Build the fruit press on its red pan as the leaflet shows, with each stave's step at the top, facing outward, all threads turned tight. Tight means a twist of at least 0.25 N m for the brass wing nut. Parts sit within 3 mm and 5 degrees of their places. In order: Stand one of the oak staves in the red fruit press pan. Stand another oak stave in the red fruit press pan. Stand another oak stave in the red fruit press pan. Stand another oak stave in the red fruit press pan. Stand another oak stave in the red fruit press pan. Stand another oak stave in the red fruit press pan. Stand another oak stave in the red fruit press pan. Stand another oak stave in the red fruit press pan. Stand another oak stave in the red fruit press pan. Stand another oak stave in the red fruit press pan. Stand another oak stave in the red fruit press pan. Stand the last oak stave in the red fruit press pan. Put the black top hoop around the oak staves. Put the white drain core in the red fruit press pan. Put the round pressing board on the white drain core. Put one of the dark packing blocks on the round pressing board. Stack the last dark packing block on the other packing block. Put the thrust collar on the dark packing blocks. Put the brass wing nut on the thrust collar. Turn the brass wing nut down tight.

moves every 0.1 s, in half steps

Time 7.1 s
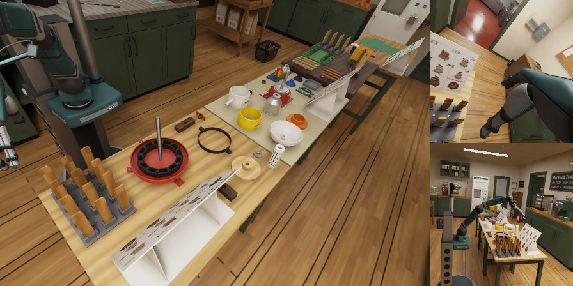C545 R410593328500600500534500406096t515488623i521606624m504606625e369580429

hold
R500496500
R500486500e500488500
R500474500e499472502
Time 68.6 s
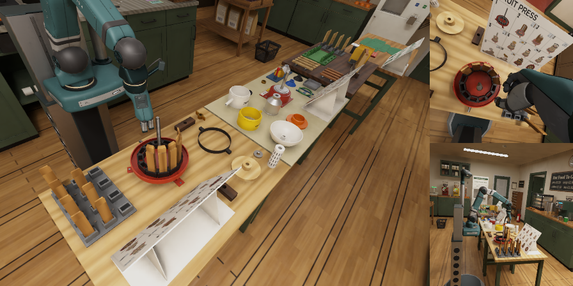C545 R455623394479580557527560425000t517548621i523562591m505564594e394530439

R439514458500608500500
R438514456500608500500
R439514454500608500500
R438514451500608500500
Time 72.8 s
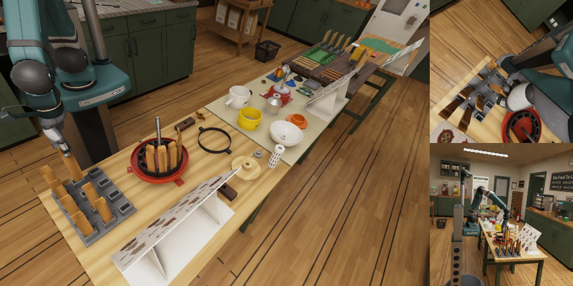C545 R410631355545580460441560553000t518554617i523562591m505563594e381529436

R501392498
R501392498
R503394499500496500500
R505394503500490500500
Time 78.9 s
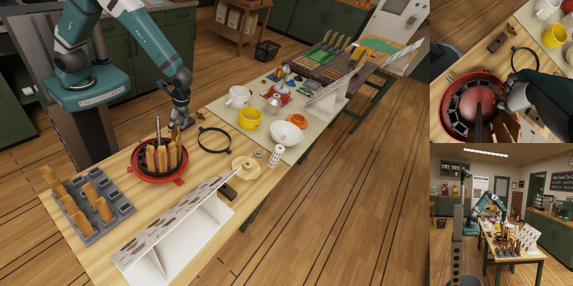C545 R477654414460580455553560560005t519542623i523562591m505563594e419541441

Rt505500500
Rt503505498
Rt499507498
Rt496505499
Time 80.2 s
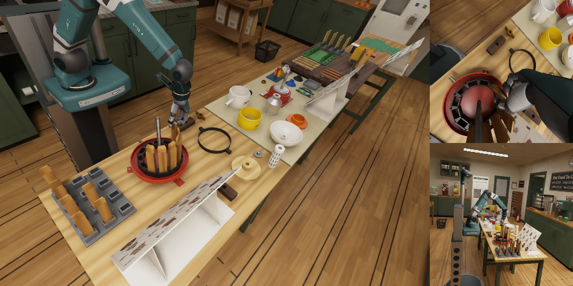C545 R477645414460580455553560560000t518547620i523562591m505563594e415538442

R494388494500514500500
R485390487500530500500
R469412469500564500500
R455440454502596501500
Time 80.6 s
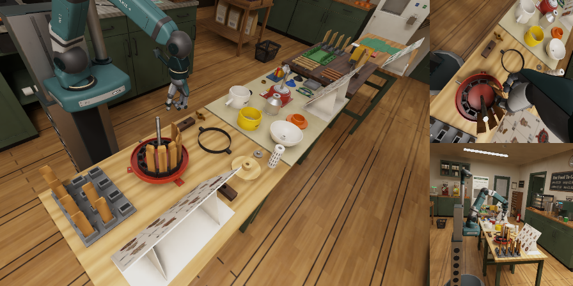C545 R474623411451580465566560546000t517550619i523562591m505563594e405533444

R449474448502614501500
R447498447502620501500
R447512447500622500500
R450514446500622500500
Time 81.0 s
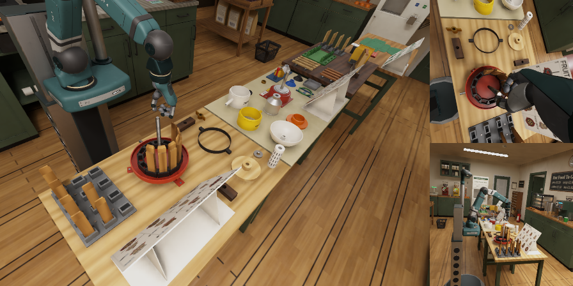C545 R462621402441580513578560483000t517550619i523562591m505563594e399531441

R453514446500620500500
R453514446500620500500
R455514445500620500500
R456512443500620500500
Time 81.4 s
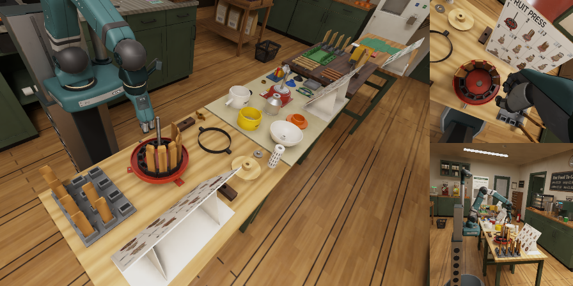C545 R454623393471580553538560430000t517550619i523562591m505563594e394531438

R457514441500618500500
R458514440498616499500
R459514438498616499500
R458514437500616500500
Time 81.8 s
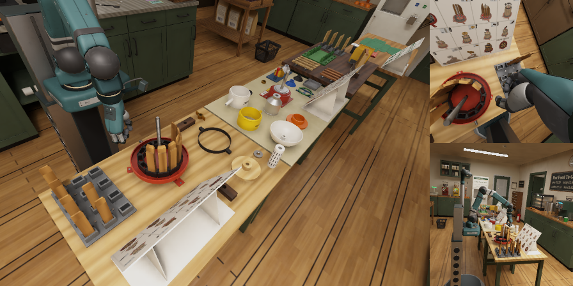C545 R447626380521580556473560425000t517550619i523562591m505563594e390530436

R457514434500614500500
R458514432500612500500
R456514431500612500500
R454516430500612500500
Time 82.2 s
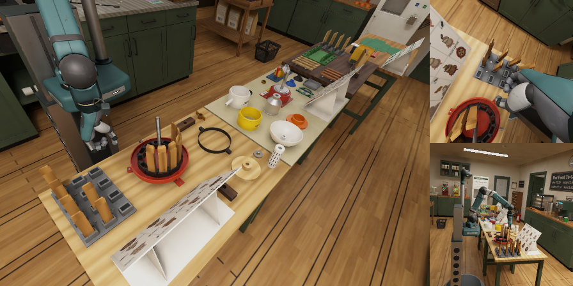C545 R439629365555580524427560468000t517550619i523562591m505563594e388531433

R453514429500612500500
R452516431500610500500
R450524430500608500500
R451540436500602500500
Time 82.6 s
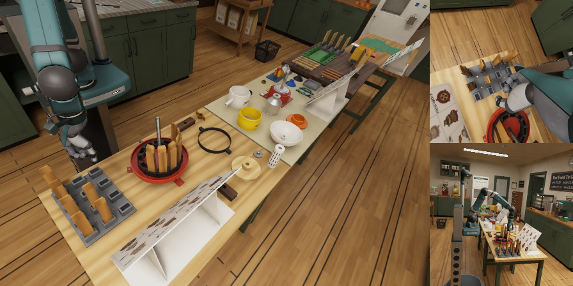C545 R429632350556580479425560529000t517550619i523562591m505563594e388533427

R465570453498574499500
R482596476498540499500
R493602492500516500500
R498592499
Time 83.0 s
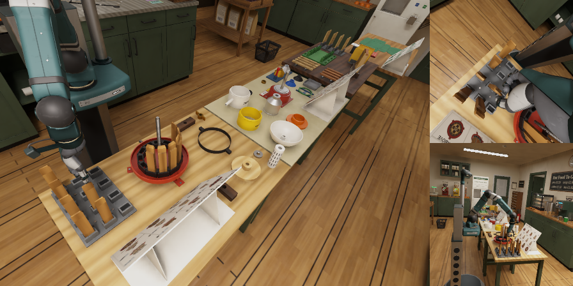C545 R424649342545580460440560553000t517550619i523562591m505563594e391538416

R500574500
R501556503
R501530503
hold
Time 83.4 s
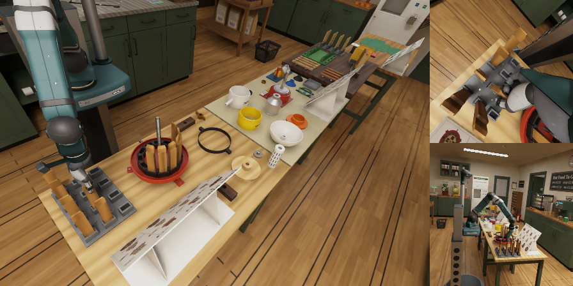C545 R424661342545580460440560554000t517550619i523562591m505563594e394543410

hold
hold
Rt502508497
hold
hold
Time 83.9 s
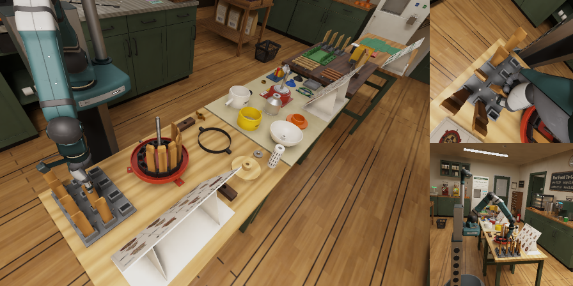C545 R424661342545580460440560553000t518554618i523562591m505563594e394543410

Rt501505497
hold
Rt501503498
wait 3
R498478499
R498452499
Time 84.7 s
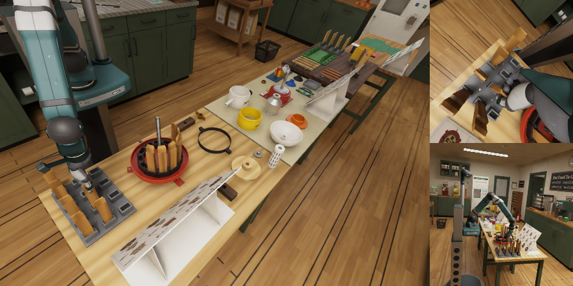C545 R424661342545580460440560553000t518554618i523562591m505563594e394542411

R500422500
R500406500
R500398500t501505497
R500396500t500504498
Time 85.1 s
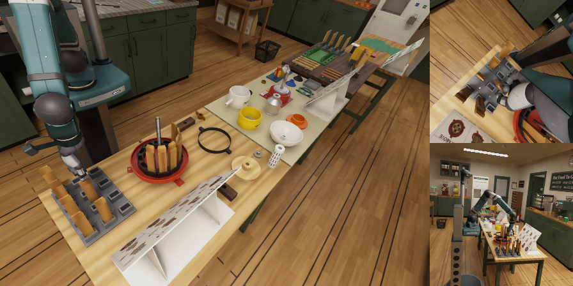C545 R424642342545580460441560553000t519557616i523562591m505563594e390536419

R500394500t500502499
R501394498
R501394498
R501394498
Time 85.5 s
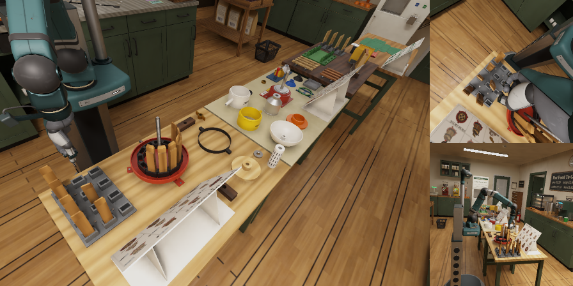C545 R424620342545580460441560553000t519559615i523562591m505563594e386532427

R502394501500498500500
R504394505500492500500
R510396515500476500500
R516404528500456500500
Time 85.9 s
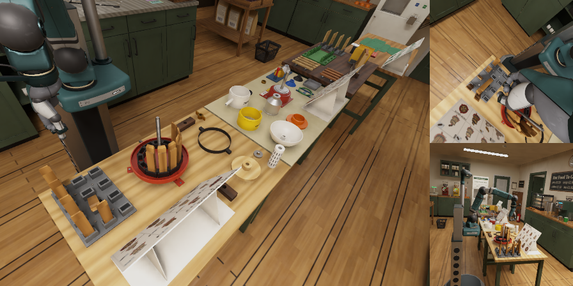C545 R425598344548580463437560549000t519559615i523562591m505563594e384530433

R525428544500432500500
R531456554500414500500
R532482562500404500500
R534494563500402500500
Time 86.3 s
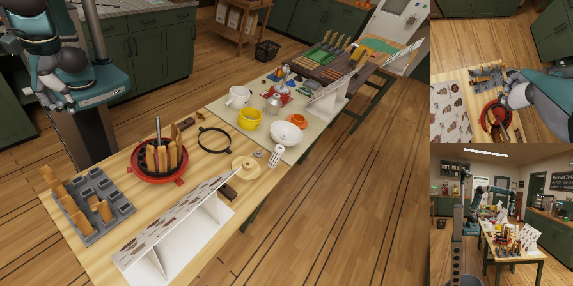C545 R430588353559580489421560515000t519559615i523562591m505563594e382528439

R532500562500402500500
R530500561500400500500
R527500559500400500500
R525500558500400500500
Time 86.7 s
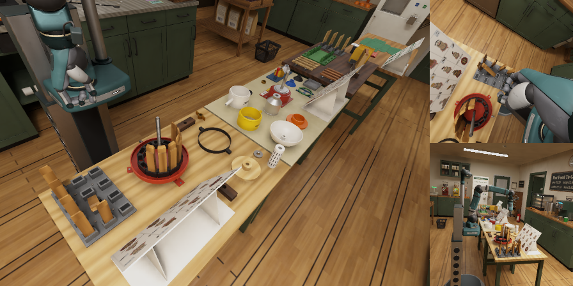C545 R437588369550580534434560454000t519559615i523562591m505563594e381527444

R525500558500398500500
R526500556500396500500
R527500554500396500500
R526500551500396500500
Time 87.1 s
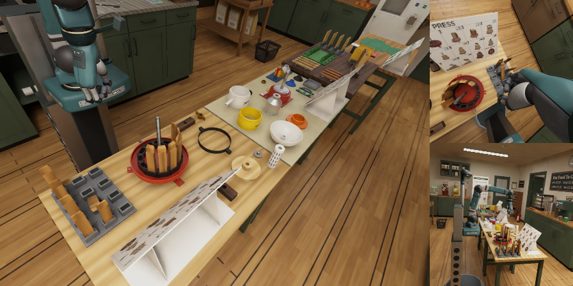C545 R441588382514580558482560422000t519559615i523562591m505563594e381527446

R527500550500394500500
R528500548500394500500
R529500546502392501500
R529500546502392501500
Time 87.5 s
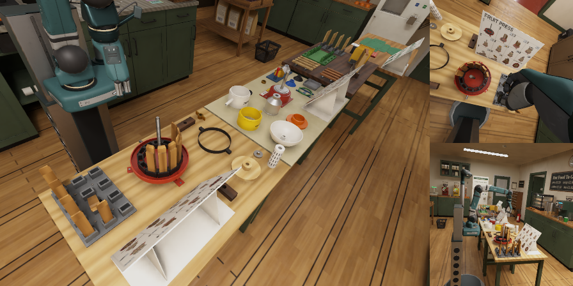C545 R445588392470580552540560431000t519559615i523562591m505563594e383527446

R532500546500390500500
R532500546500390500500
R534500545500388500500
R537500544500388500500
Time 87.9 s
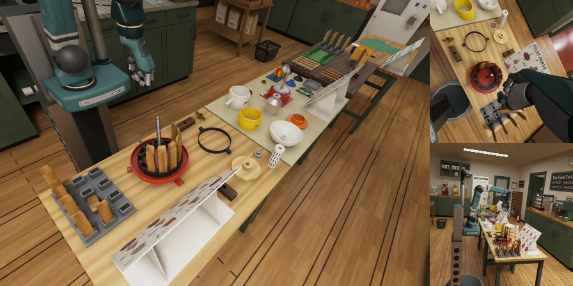C545 R450588399444580521575560472000t519559615i523562591m505563594e386528447

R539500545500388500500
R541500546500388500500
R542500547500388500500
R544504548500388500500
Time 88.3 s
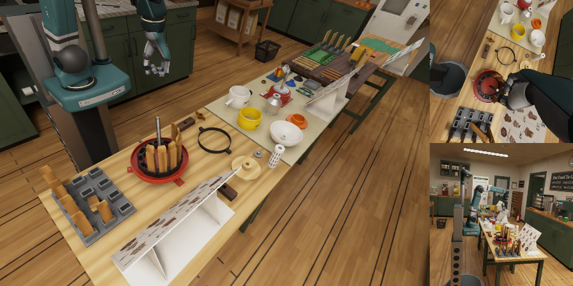C545 R459588407449580469568560541000t519559615i523562591m505563594e389528449

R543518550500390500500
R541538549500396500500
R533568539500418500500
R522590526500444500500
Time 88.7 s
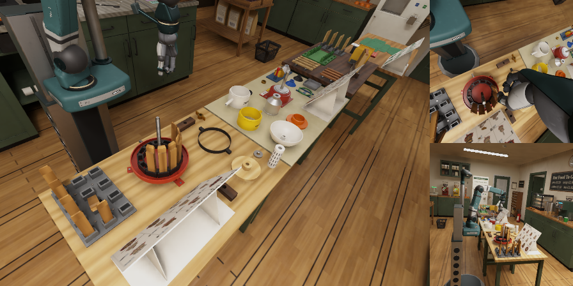C545 R469595416481580443525560576000t519559615i523562591m505563594e391528451

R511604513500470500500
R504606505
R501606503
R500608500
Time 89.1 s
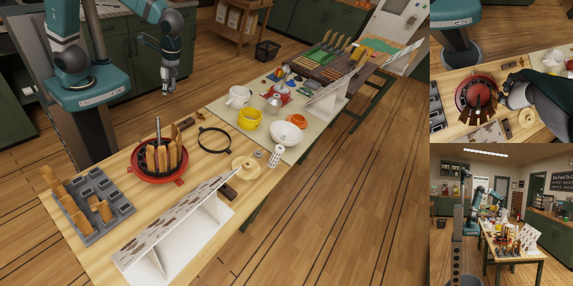C545 R471614418489580441514560579000t519559615i523562591m505563594e396529450

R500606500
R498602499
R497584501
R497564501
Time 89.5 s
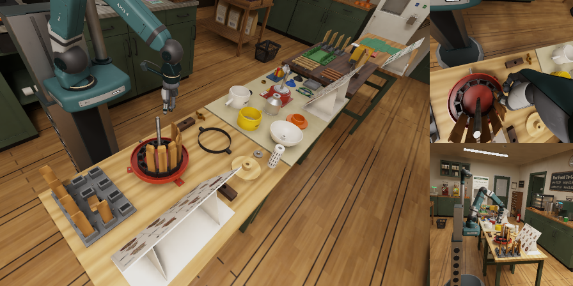C545 R471636418489580441515560579000t519559615i523562591m505563594e403532447

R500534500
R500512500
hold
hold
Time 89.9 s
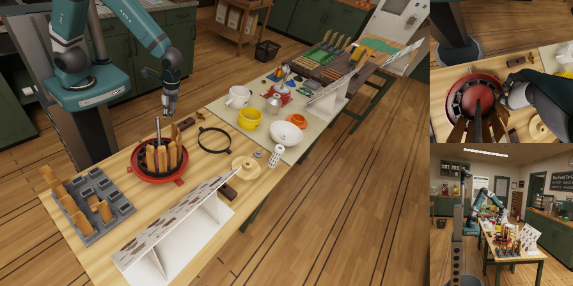C545 R470642418489580441515560579000t519559615i523562591m505563594e406533446

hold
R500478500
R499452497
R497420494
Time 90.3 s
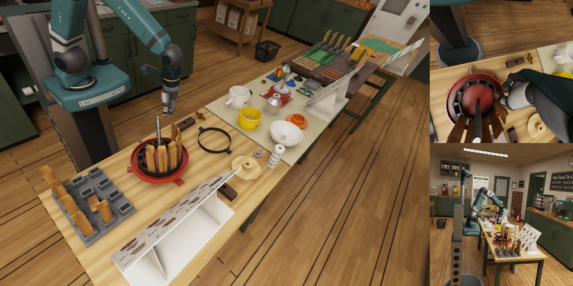C545 R471638418489580441515560578000t519559615i523562591m505563594e403532447

R491402483500504500500
R476404457499512497500
R459426426499520497500
R447462403499526497500
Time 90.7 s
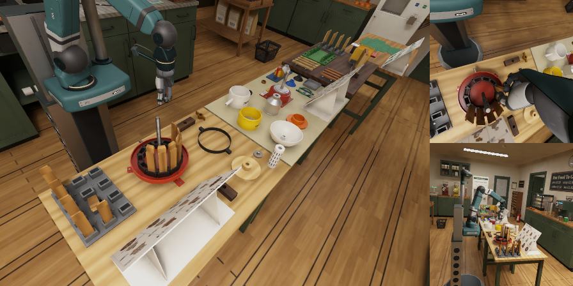C545 R466620410486580441521560577000t519559615i523562591m505563594e393529448

R443494394499530497500
R439514392498530496500
R439520389498530496500
R437520388496528495500
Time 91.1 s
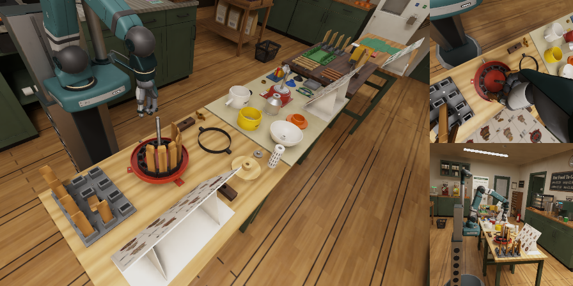C545 R453620388476579444538561570000t519559615i523562591m505563594e391529444

R439522389496528495500
R439522389496528495500
R437522388495526497500
R435522387495524497500
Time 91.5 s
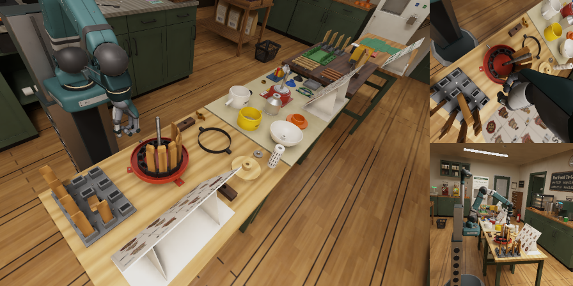C545 R441624366468579447552561559000t519559615i523562591m505563594e392531436

R437526388495524497500
R440540395495522497500
R444558404495518497500
R456580427497514498500
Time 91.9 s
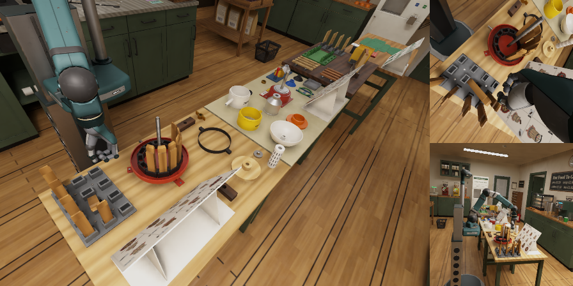C545 R429632345461578451561562549000t519559615i523562591m505563594e393535423

R470594448498510499500
R484586475498504499500
R494564490
R498534499
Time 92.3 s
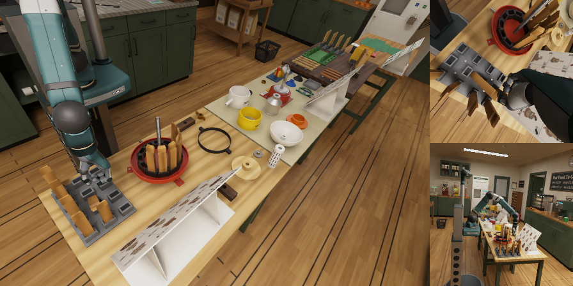C545 R424648338459577452564562546000t519559615i523562591m505563594e396541414

hold
hold
hold
Rt499495503
Rt498483507
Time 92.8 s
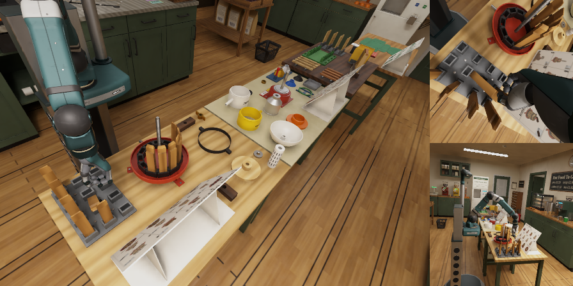C545 R424650338459577451564562546000t519558616i523562591m505563594e396541413

Rt500483507
Rt500484505
Rt499486503
Rt498487502
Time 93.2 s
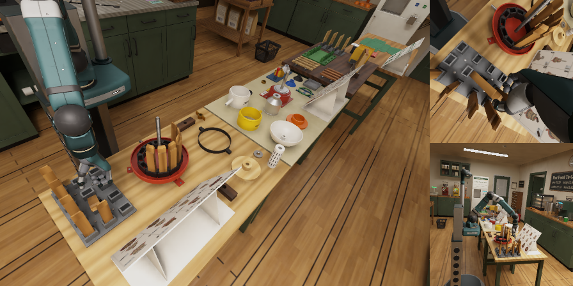C545 R424650338459577451564562546009t518538623i523562591m505563594e396541413

Rt498487501
Rt498487501
Rt498487500
Rt499491500
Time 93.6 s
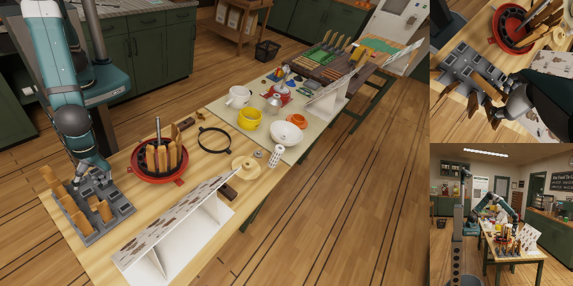C545 R424650338459577451564562546025t515522625i523562591m505563594e396541413

hold
Rt500498500
R500504500t500498500
R500522500t500498500
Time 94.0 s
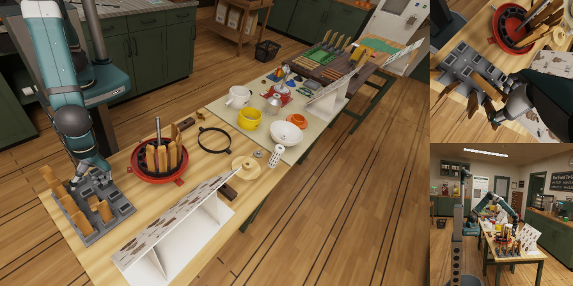C545 R424650338459577451564562546031t515516624i523562591m505563594e396541413

R500542500t499495500
R501560498500502500500t499496500
R501566498t500498500
R501568498t500499500
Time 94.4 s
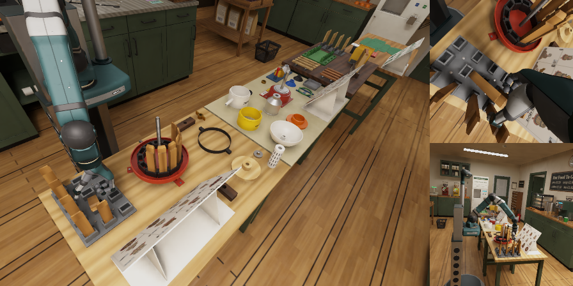C545 R424662338459577452564562545035t514512624i523562591m505563594e398545408

R501566498t500497500
R500554500
R500542500t500499500
R500534500
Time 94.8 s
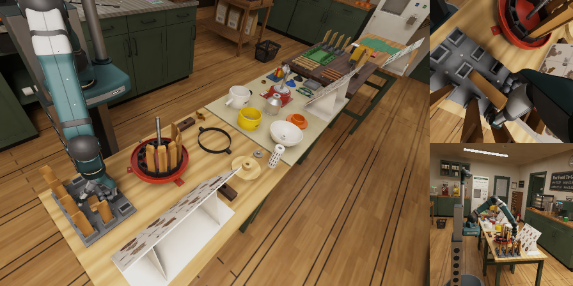C545 R424673338459577452564562545038t514510624i523562591m505563594e401551403

R500530500t499497500
R497526498500502500500t499497500
R494518494t500499500
R494508494t500500501
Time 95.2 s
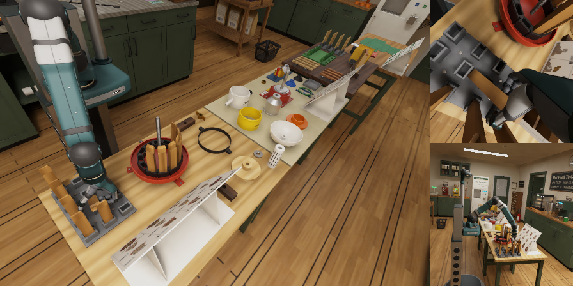C545 R424678337459577452565562545040t514508625i523562591m505563594e402554400

Rt500497500
Rt499497500
Rt499497500
R500500500t501489499
Rt500495500
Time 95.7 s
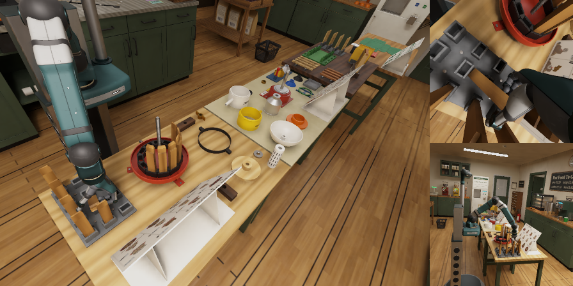C545 R423678337459577452565562544045t513503625i523562591m505563594e402554400

Rt500514502
Rt498524502
Rt499524502
Rt500515500
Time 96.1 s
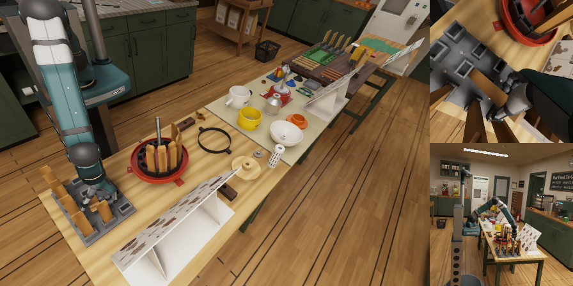C545 R423678337459577452565562544028t512520627i523562591m505563594e402554400

Rt501508500
Rt501503500
Rt501497500
Rt502497500
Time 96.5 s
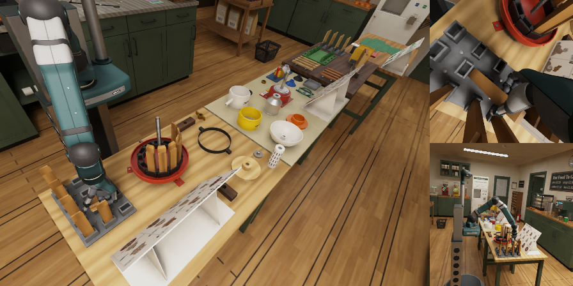C545 R423678337459577452565562544023t513524627i523562591m505563594e402554400

hold
Rt499499500
Rt495500500
Rt500492499
Rt502494499
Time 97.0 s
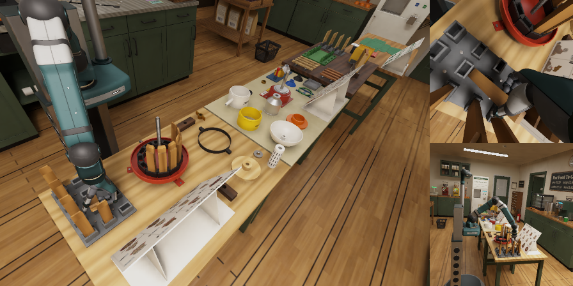C545 R423678337459577452565562544026t512521627i523562591m505563594e402554400

Rt502503500
Rt500515499
Rt500515499
Rt500509499
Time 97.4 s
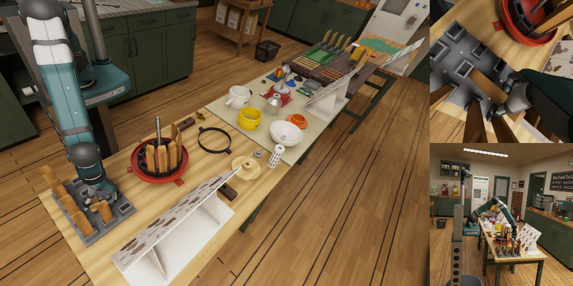C545 R423678337459577452565562544020t514528626i523562591m505563594e402554400

Rt499501500
Rt501500500
Rt500501500
Rt501502500
hold
Rt502502500
hold
R500500500498502499500
